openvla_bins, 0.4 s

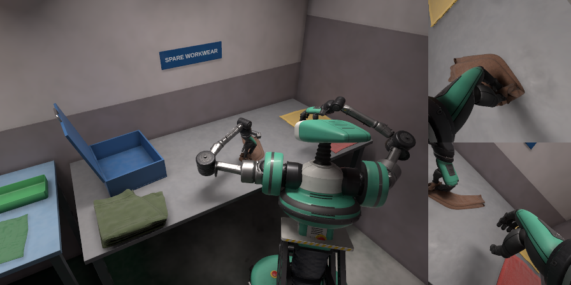R 524 -103 1578, -10 74 67, -66 -55 51, 48, tips 15 15 125, 21 79 126, 4 78 126, -13 79 121, -27 81 109. L 191 78 1631, -29 90 32, -71 2 -70, 1, tips 15 -35 126, 22 -51 126, 7 -52 126, -13 -47 121, -28 -49 109. Base. Camera 1003, -4 -84 -55

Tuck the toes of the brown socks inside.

128 128 128 128 128 128 127 128 128 128 128 128 128 128 128 128 128 128 128 128 128 128 129 128 130 131 130 124 0 128 128 128 128 128 128 128 128 128 128 128 128 128 128 128 128 128 128
